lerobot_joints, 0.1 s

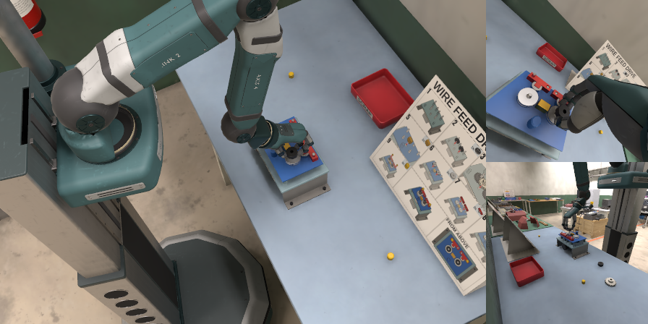R joints -7 62 135 -55 0, 425 63 990, 2 0 -100, 99 13 2, 23, tips 15 26 124, 24 63 125, 6 64 125. Torso joints 937. Base. Camera 315 -617 2138, -1 51 -86, 98 -18 -12
{"j1.pos": -7.4, "j2.pos": 62.0, "j3.pos": 134.5, "j4.pos": -54.8, "j5.pos": 0.0, "grip.pos": 24, "thumb_x.pos": 15.4, "thumb_y.pos": 25.5, "thumb_z.pos": 124.1, "index_x.pos": 24.0, "index_y.pos": 62.6, "index_z.pos": 125.2, "middle_x.pos": 5.7, "middle_y.pos": 63.6, "middle_z.pos": 125.2, "t1.pos": 937.0, "forward.pos": 0.0, "left.pos": 0.0, "turn_left.pos": 0.0}

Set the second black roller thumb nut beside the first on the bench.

{"j1.pos": -9.6, "j2.pos": 59.4, "j3.pos": 135.6, "j4.pos": -53.3, "j5.pos": -0.2, "grip.pos": 8, "thumb_x.pos": 16.3, "thumb_y.pos": 38.3, "thumb_z.pos": 121.5, "index_x.pos": 22.7, "index_y.pos": 55.3, "index_z.pos": 122.9, "middle_x.pos": 5.6, "middle_y.pos": 57.4, "middle_z.pos": 122.8, "t1.pos": 937.1, "forward.pos": 0.0, "left.pos": 0.0, "turn_left.pos": 0.0}
